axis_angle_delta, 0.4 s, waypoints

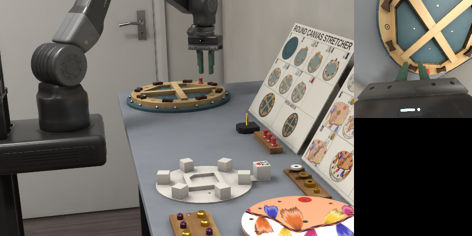R 538 302 89, 0 0 -100, -81 58 0, 26. Base. Camera 161 -1666 488, 13 95 -27, 99 -15 -5

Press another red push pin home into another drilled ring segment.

position: 1.1 -15.0 0.8; rotation: -0.92 -0.21 -0.32 0.1
base: 0.0 0.0 0.0
